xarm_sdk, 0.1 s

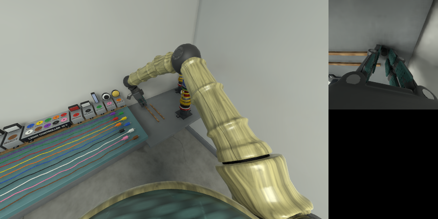R 891 21 746, 4 -32 -95, 100 8 1, 23. Base. Camera 132 -16 1342, 73 -14 -67, -19 -98 0
arm.set_servo_cartesian([890.5, 20.6, 746.1, 179.3, 18.5, 94.6])
arm.set_gripper_position(173)
base.move(0.0, 0.0, 0.0)

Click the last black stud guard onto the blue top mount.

arm.set_servo_cartesian([889.8, 20.7, 746.7, 179.3, 18.5, 94.6])
arm.set_gripper_position(0)
